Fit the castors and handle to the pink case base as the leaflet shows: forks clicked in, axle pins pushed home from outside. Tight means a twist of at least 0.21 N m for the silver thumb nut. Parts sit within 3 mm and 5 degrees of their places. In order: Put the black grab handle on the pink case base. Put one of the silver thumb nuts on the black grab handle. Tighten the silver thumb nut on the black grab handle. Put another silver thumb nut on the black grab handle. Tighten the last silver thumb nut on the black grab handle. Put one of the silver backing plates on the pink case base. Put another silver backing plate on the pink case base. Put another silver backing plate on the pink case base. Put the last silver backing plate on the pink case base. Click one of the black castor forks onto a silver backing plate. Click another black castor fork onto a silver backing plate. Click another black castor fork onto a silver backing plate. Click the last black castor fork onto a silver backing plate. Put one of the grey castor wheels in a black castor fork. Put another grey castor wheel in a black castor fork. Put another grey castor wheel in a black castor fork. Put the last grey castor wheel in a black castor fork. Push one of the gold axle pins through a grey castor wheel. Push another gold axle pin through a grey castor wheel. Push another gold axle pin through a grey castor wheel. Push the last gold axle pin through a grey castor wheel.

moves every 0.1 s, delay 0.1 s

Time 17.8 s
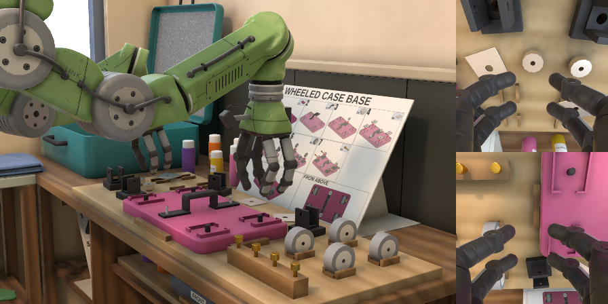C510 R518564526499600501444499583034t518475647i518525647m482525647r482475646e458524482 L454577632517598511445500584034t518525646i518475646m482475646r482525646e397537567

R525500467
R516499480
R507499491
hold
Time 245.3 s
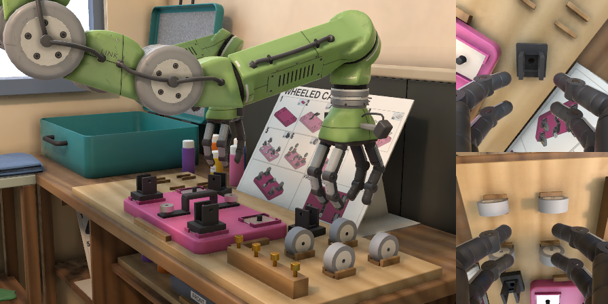C510 R548564507500600500415500447042t518471646i518529647m482529646r482471646e476514480 L497571619500600499545501589044t518530647i518470646m482470646r482530647e431516579

hold
L499501500
L498509499
L498518499500499500500
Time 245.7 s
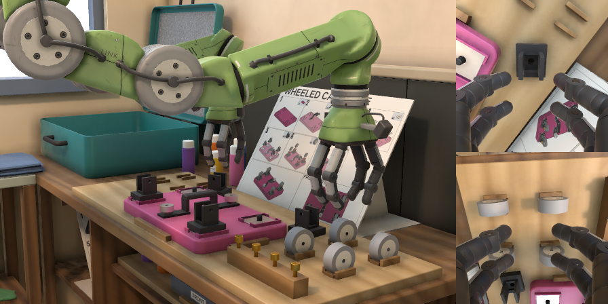C510 R548564507500600500415500447042t518471646i518529647m482529646r482471646e476514480 L497571619500600500545500589044t518530647i518470646m482470646r482530647e431516579

L498526499
L498528499
L499522499
L499513499
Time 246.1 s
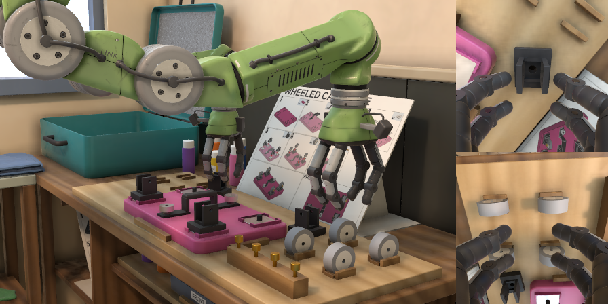C510 R548564507500600500415500447042t518471646i518529647m482529646r482471646e476514480 L497581619500600500544500590044t518530647i518470646m482470646r482530647e431518578

L499505500
hold
hold
hold
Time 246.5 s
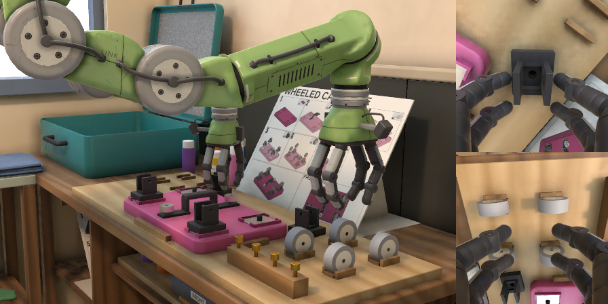C510 R548564507500600500415500447042t518471646i518529647m482529646r482471646e476514480 L497585619500600500544500590044t518530647i518470646m482470646r482530647e431519578

Lt500495500i500505500m500505500r500495500
Li500510500m500510500
Lt500495500i500506501m500505500r500495500
Lt500494500i500504500m500505500r500495500
Li500503500m500503500r500495500
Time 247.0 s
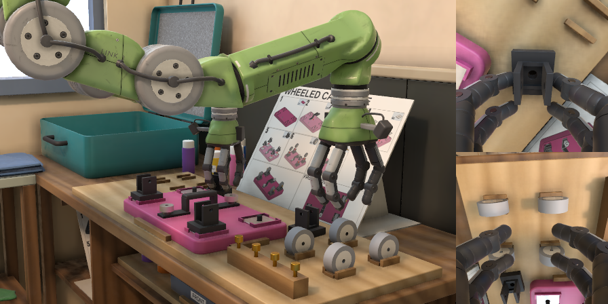C510 R548564507500600500415500447042t518471646i518529647m482529646r482471646e476514480 L497585619500600500544500590033t518525647i518477647m482477646r482525647e431519578

Lt500498499i500504499m500503499r500497499
Lt500495498i500510497m500507498r500494498
Lt500492497i500515495m500511496r500490496
L499496499t500491497m500510497r500491497
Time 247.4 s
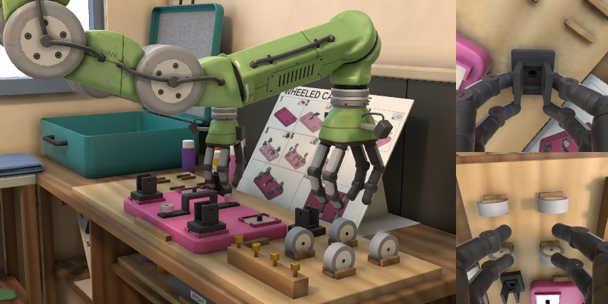C510 R548564507500600500415500447042t518471646i518529647m482529646r482471646e476514480 L497585619500600500544500590031t518524647i518477647m482480646r482521646e431519578

L498491499500501500500t500489497i500515496m500508498r500492498
L496486497500508500500r500496499
L493481493500518500500
L489480488500531500500t500490497
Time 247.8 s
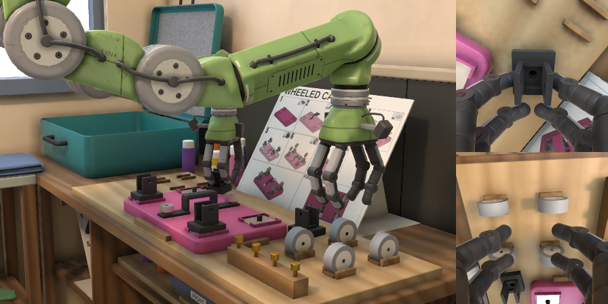C510 R548564507500600500415500447042t518471646i518529647m482529646r482471646e476514480 L496582619500600500548500588029t518523647i518478647m482492643r482510643e430519578

L484483484500543501500t500491497i500513496m500498501r500502501
L482487481500550501500t500492498i500511497m500496502r500503502
L482489480500553501500t500493498i500510497m500495502r500504502
L481489480500553501500t500494498r500504501
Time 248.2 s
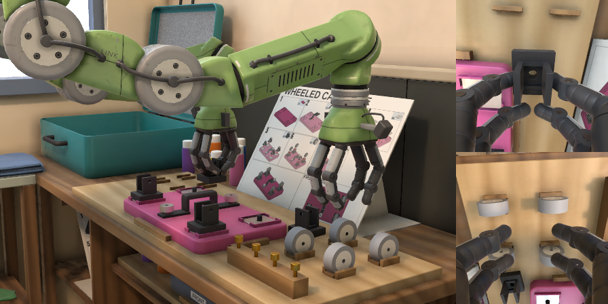C510 R548564507500600500415500447042t518471646i518529647m482529646r482471646e476514480 L491575613500600501587499550029t518523647i518478647m482491643r482511643e425522573

L481489481500553501500i500509497m500497500
L482489481499553501500m500498500r500502500
L482490480499554501500t500492497i500511496m500502499r500498499
L482495481500552501500t500490497i500514495m500505498r500495498
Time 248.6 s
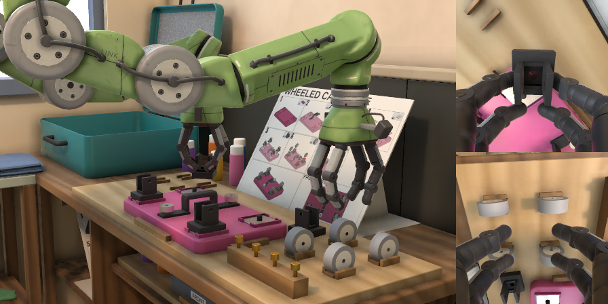C510 R548564507500600500415500447042t518471646i518529647m482529646r482471646e477514480 L484571605500600501597500476029t518523647i518478647m482487644r482515644e417523567

L483503483500547501500t500489497i500515495
L487509487499537501500
L492511491499523501500
L495508496500511500500
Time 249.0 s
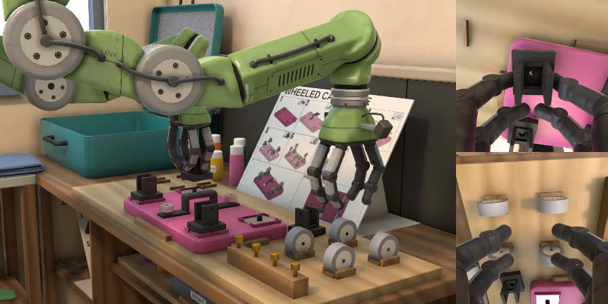C510 R548564507500600500415500447042t518471646i518529647m482529646r482471646e477514480 L478571598500600501562501422029t518523647i518478646m482491643r482510643e410523562

L497504498500504500500
Lt500491497i500513496m500499501r500501501
hold
L499499500i500512497r500502501
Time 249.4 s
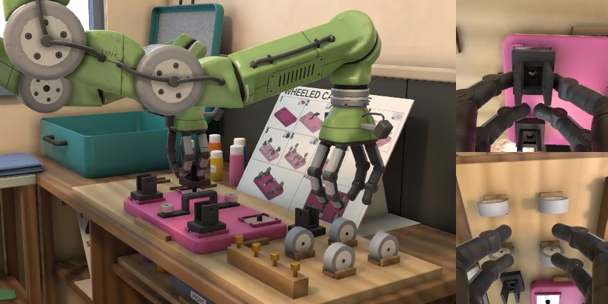C510 R548564507500600500415500447042t518471646i518529647m482529646r482471646e477514480 L477573597500600501554501416029t518523647i518478646m482491642r482510642e409524562

L499500501t500492498m500499501
L499502502499500499500i500511497
L499504502t500493498m500498501r500502501
L499504501i500510497m500498500r500502501
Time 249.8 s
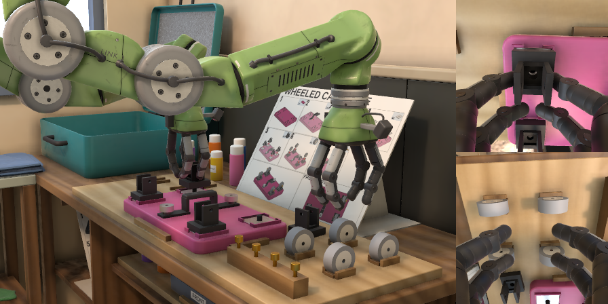C510 R548564507500600500415500447042t518471646i518529647m482529646r482471646e477514480 L477574597500600500554500416029t518523647i518478647m482490644r482512644e409524562

L499504499t500494498i500509497m500497500r500503501
L498505499
L498505499
L499505500t500491497i500513496m500503499r500497499
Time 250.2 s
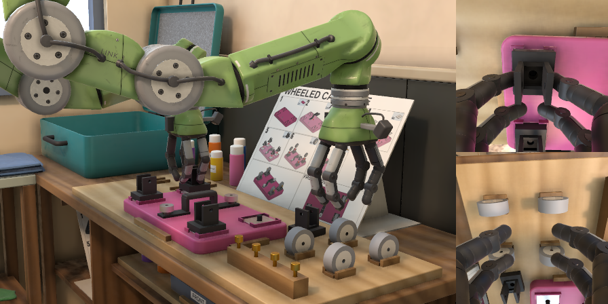C510 R548564507500600500415500447042t518471646i518529647m482529646r482471646e477514480 L476576597500600500554500416029t518523647i518478647m482487644r482515645e408525562

L500503500t500489496i500514495m500505498r500495498
L499501500m500505498r500495498
Li500515496
Lt500490497
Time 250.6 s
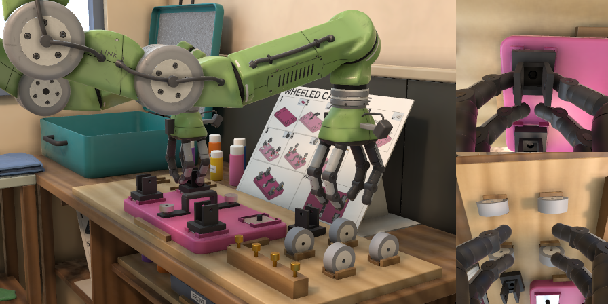C510 R548564507500600500415500447042t518471646i518529647m482529646r482471646e477514480 L477577597500600500554500416029t518523646i518478646m482492642r482510643e408525562

hold
L499502500t500491498i500513496m500499501r500502501
L499506500t500492498i500511497m500497502r500503501
L499509500i500510497m500496502r500504501
L498511500t500493498i500509498r500503501
L498513500r500503501
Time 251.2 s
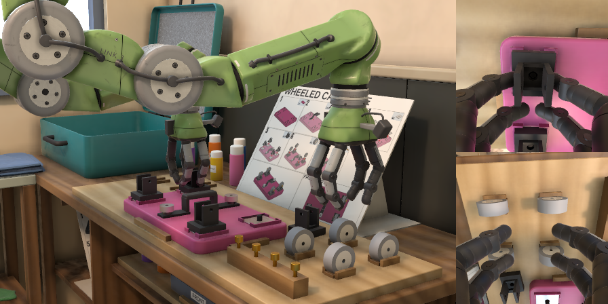C510 R548564507500600500415500447042t518471646i518529647m482529646r482471646e477514480 L477578597501600500554500416029t518523647i518478646m482490644r482512643e408526562

L498512500t500494499i500508499m500498501
Li500508499
L498511499
L498508499
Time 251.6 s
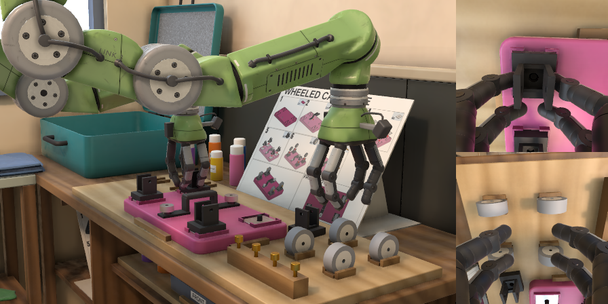C510 R548564506500600500415500447042t518471646i518529647m482529646r482471646e477514480 L477579597502600501554500416029t518524647i518479645m482487645r482515644e408526562

L498502499
L498498500
L498495500m500499500
L498494500t500494498r500501500
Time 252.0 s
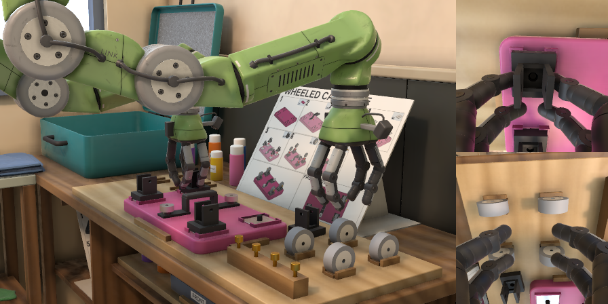C510 R548564507500600500415500447042t518471646i518529647m482529646r482471646e477514480 L477579597501600500554500416029t518523647i518478646m482487645r482515644e408526562

hold
L499495499
hold
L500497500
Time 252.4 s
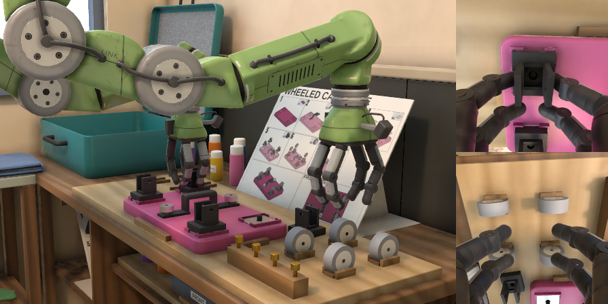C510 R548564507500600500415500447042t518471646i518529647m482529646r482471646e477514480 L476578597500600500554500416030t518524647i518478647m482486645r482516644e408525562

hold
R498500503t500501500i500498500m500498500r500502500 L499498500t500496499i500505498
R496501511500499500500t500505499i500492498m500493498r500507498 Lt500499500i500501500
R492502524500498500500t500501500i500498500m500499500r500501500 L499499500t500501500i500499500m500499500r500501500
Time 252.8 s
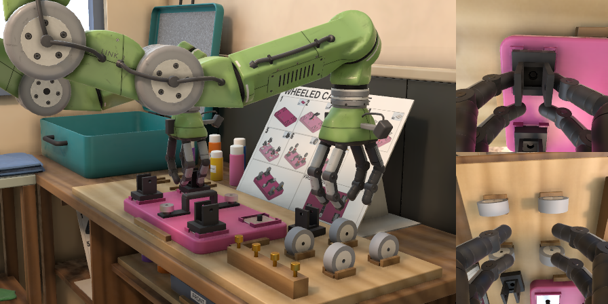C510 R548564507500600500415500447042t518471646i518529647m482529646r482471646e477514480 L477578597500600500554500416030t518524647i518478647m482486645r482516644e408525562

R487504540500496500500i500501500 Lt500501500i500498500m500498500r500502500
R483506553500495500500 L499498500t500502500i500498500m500497500r500503500
R481507560500494500500 L498493500t500503500i500497500m500497500r500503500
R481507561500494499500 L498486500t500505500i500495500m500489501r500508501
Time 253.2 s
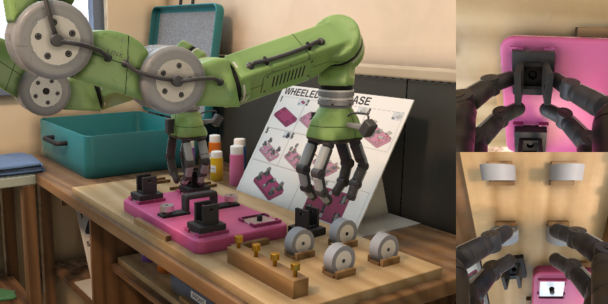C510 R543566522499600499418499443038t518473646i518527646m482527646r482472646e476514487 L477577597500600500554500416034t518525647i518476647m482484645r482517644e408525562

R482506558501494499500 L499476500t500503499m500489501r500509501
R484505550501495500500 L497469502i500497499m500491501r500508501
R488503534501497500500 L492467508r500505501
R493502520 L485474519m500497500r500503501
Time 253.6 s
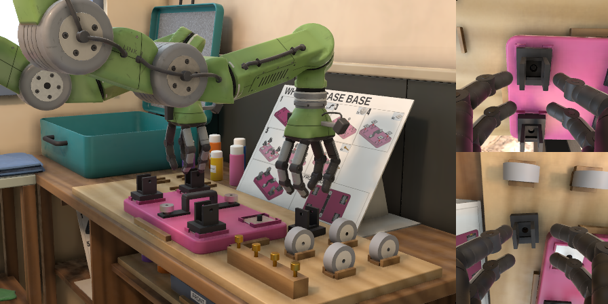C510 R537569544500600499422499437039t518473646i518527646m482528646r482472646e476513498 L477570597501600500554500416042t518530647i518472647m482475646r482525645e409522562

R497500508 L475487533m500498500
L467499543
R499499499 L464504548
L468505543
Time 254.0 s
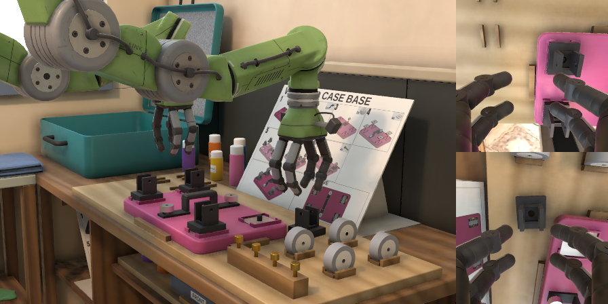C510 R535569551500600499424499436039t518473646i518527646m482528646r482472646e476512501 L467562610501600499554499416043t518530646i518471646m482471646r482529646e406519566

L478504530501500501500
R500499499500499500500 L487502516
L495499506
L498499500
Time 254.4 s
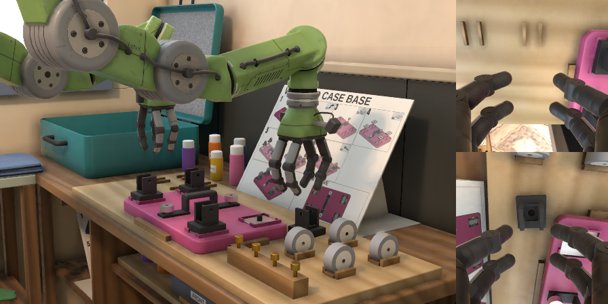C510 R534570551500600500424500436039t518473646i518527646m482528646r482472646e476512501 L458564623500600499554499416043t518530646i518471646m482471646r482529646e404518570

hold
hold
hold
R499509499
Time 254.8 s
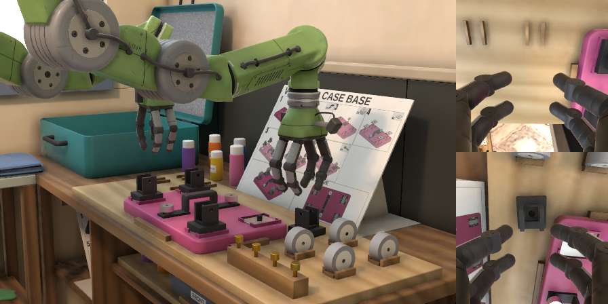C510 R535569551500600500424500435039t518473646i518527646m482528646r482472646e476512501 L457564623500600500554500416043t518530646i518471646m482471646r482529646e404518570

R498519499
R498528499501501500500
R499529499
R499523499
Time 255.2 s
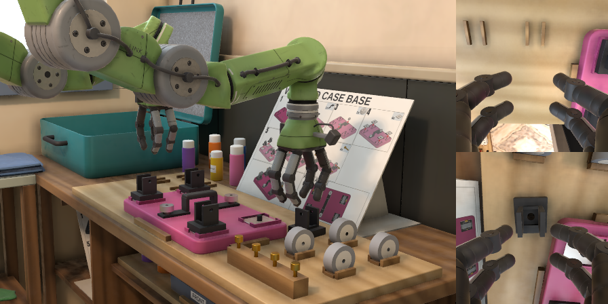C510 R534576551500600500424499435039t518473646i518527646m482528646r482472646e476515500 L457564624500600500554500416043t518530646i518471646m482471646r482529646e404518570

R499513499
R499505499500500499500
hold
hold
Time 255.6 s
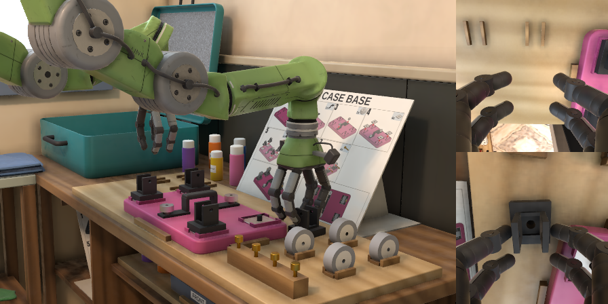C510 R534583551499600500424500436039t518473646i518527646m482528646r482472646e476517500 L457564624500600500554500416043t518530646i518471646m482471646r482529646e404518570

hold
hold
R500499499
hold
R500499498
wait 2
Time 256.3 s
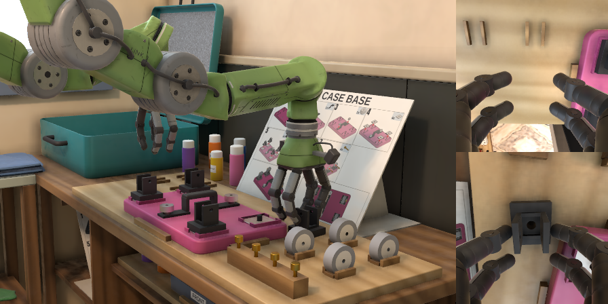C510 R534583551500600500424500435039t518473646i518527646m482528646r482472646e476517500 L457564624500600500554500416043t518530646i518471646m482471646r482529646e404518570

hold
Rt500504500i500496500m500495500r500504500
hold
Rt500504500i500496500r500504500
Rt500504500i500496500m500495500r500504500
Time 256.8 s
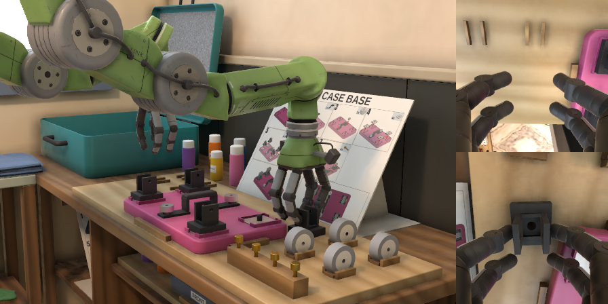C510 R535583551500600500424500435033t518476646i518524646m482524646r482475646e476517500 L457564624500600500554500416043t518530646i518471646m482471646r482529646e404518570

Rt500501500i500499500m500499500r500501500
Rt500503499i500495499m500495499r500505499
Rt500507498i500489497m500491497r500509497
Rt500509497i500487496m500489496r500511496
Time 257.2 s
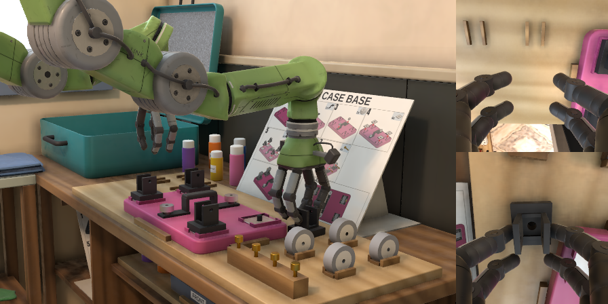C510 R535583551500600500424500435031t518477646i518523646m482520646r482479646e476517500 L457564624500600500554500416043t518530646i518471646m482471646r482529646e404518570

R499496499
R499491499t500510497i500486496m500494498r500506499
R498482499500498500500
R496473498500495500500m500498500
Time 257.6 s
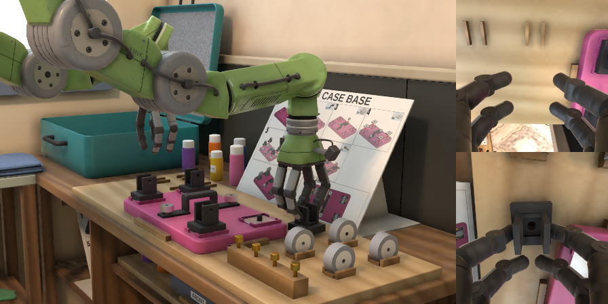C510 R534581551500600500424500435029t518478646i518523646m482510642r482489643e476517500 L457564624500600500554500416043t518530646i518471646m482471646r482529646e404518570

R491471497500485500500
R483479494500472500500
R476488492500460500500
R472494490500453500500
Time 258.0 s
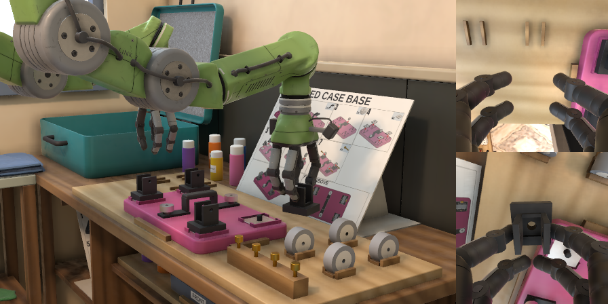C510 R530572549501600500445501417029t518478646i518523646m482508642r482491643e473515498 L457564624500600500554500416043t518530646i518471646m482471646r482529646e404518570

R470498489499449501500
R470499489499449500500
R472500490500451500500
R474501491500456501500
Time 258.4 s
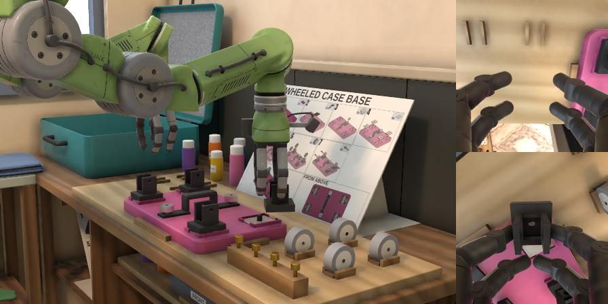C510 R519571546501600500504500400029t518478646i518523646m482508642r482491643e464517492 L457564624500600500554500416043t518530646i518471646m482471646r482529646e404518570

R480502493499466501500
R488503496499479500500
R495502498500490500500
hold
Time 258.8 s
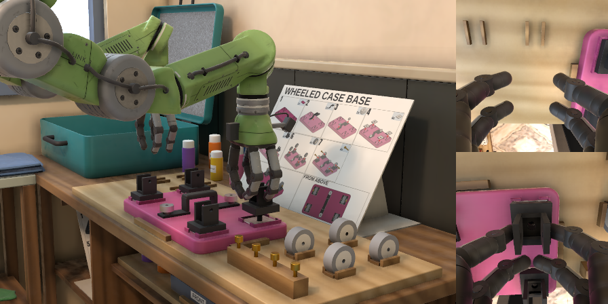C510 R511572543501600500552500415029t518478646i518523646m482508642r482491643e457517487 L457564624500600500554500416043t518530646i518471646m482471646r482529646e404518570

hold
hold
hold
R499501499499501501500
R499503499
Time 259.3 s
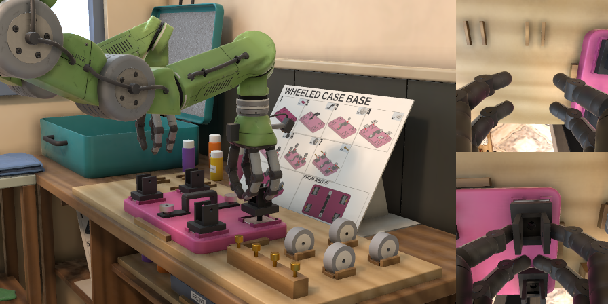C510 R511572543500600500554500416029t518478646i518523646m482508642r482491643e457517487 L457564624500600500554500416043t518530646i518471646m482471646r482529646e404518570

R499505499
R499506499
R500505499
R500504499
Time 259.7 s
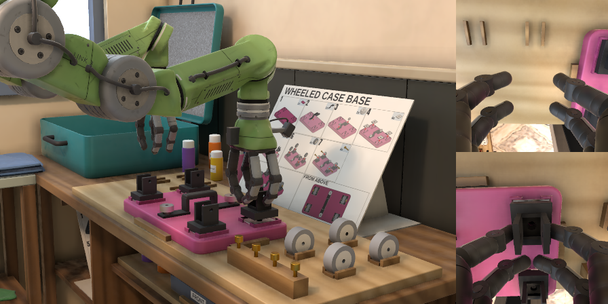C510 R511574543499600499553500415029t518478646i518523646m482508642r482491643e458518488 L457564624500600500554500416043t518530646i518471646m482471646r482529646e404518570

R499504499
R499505499
hold
hold
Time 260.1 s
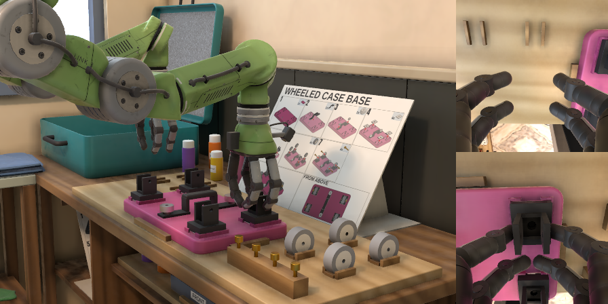C510 R511576543500600499553500415029t518478646i518523646m482508642r482491643e458519488 L457564624500600500554500416043t518530646i518471646m482471646r482529646e404518570

R499504499
R499508499t500508498i500488497m500502501r500497501
R499511499t500507498i500489497m500504501r500496501
R499513499t500506499i500490498
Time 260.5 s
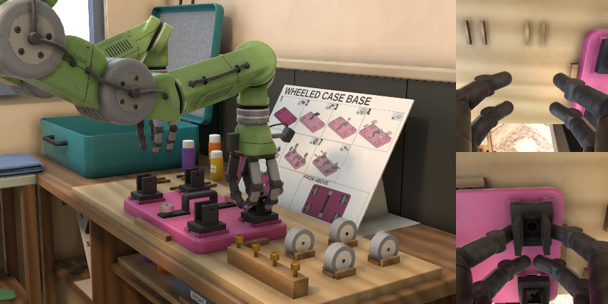C510 R511576543500600500553500415029t518478646i518523646m482509643r482490643e457519488 L457564623500600500554500416043t518530646i518471646m482471646r482529646e404518570

R500511499t500505499i500491498m500503501r500497501
R499508498m500502501
Rm500502501r500498501
R498506498499500501500i500492499
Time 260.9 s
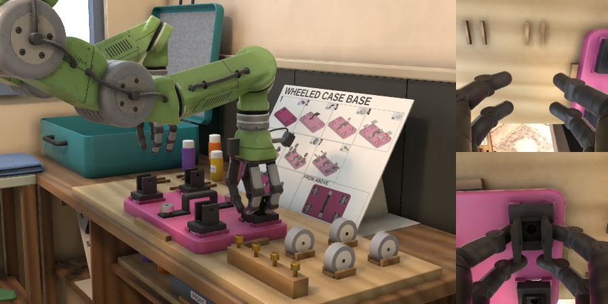C510 R511579543501600500553500415029t518478646i518522646m482512644r482486644e458520488 L457564623500600500554500416043t518530646i518471646m482471646r482529646e404518570

R498502498i500493499
R498496498r500499500
R499493498
R499491499
